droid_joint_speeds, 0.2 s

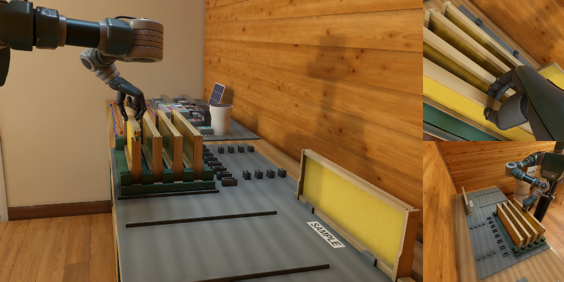R joints 85 7 -101 107 49 -99 117, 469 107 1053, 1 -2 -100, 96 -28 2, 15, tips 15 31 124, 24 61 125, 7 61 125, -10 43 56, -22 42 51. Torso joints 835. Base. Camera 31 -1152 1323, 49 83 -25, 86 -50 3

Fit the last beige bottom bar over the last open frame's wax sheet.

[-0.01, -0.04, -0.02, -0.02, -0.02, -0.05, 0.05, 0.99, 0.005, -0.011, 0.003, 0.000, 0.005, 0.003, 0.000, 0.000, 0.000, 0.000, 0.000, 0.000, 0.000, 0.000, 0.000, 0.000, 0.000, 0.000, 0.00]
